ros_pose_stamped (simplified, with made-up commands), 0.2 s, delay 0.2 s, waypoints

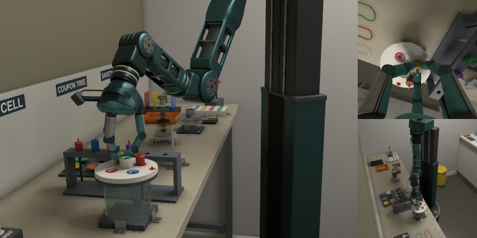R 476 319 145, 9 1 -100, -55 -83 -6, 13, tips 0 -14 152, 13 8 152, -14 8 152. Base. Camera 556 1210 423, -23 -95 -23, -97 25 -3
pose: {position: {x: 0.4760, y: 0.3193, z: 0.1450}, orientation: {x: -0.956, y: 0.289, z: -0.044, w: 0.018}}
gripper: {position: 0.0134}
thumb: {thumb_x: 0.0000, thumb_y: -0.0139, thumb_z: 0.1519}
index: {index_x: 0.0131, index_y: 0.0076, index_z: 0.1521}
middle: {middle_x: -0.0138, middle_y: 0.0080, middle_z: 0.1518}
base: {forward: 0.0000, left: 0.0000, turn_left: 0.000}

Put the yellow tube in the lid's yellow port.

pose: {position: {x: 0.4762, y: 0.3188, z: 0.1345}, orientation: {x: -0.956, y: 0.288, z: -0.042, w: 0.016}}
gripper: {position: 0.0003}
thumb: {thumb_x: 0.0000, thumb_y: 0.0000, thumb_z: 0.1448}
index: {index_x: -0.0058, index_y: -0.0044, index_z: 0.1401}
middle: {middle_x: 0.0042, middle_y: -0.0040, middle_z: 0.1398}
base: {forward: 0.0005, left: 0.0000, turn_left: -0.001}
